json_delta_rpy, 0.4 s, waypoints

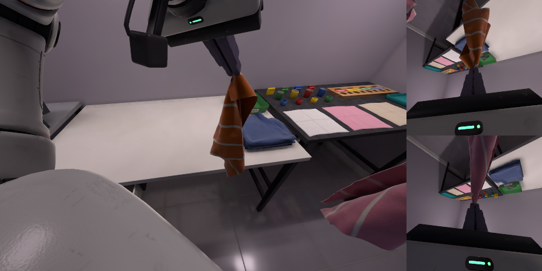R 429 -192 1326, 85 -1 -53, 2 100 0, 2. L 426 170 1288, 77 -1 -64, -15 97 -20, 3. Base. Head 35 42. Camera 138 47 1373, 61 43 -67, 57 -82 0

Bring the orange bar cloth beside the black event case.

{"right": {"position": {"x": 0.2, "y": 1.4, "z": 0.0}, "rotation": {"roll": -0.1, "pitch": -0.1, "yaw": 0.0}, "grip": 0.04}, "left": {"position": {"x": 0.2, "y": 1.0, "z": -0.2}, "rotation": {"roll": 0.0, "pitch": 0.0, "yaw": 0.1}, "grip": 0.03}, "base": {"forward": 88.5, "left": 11.7, "turn_left": 14.5}}
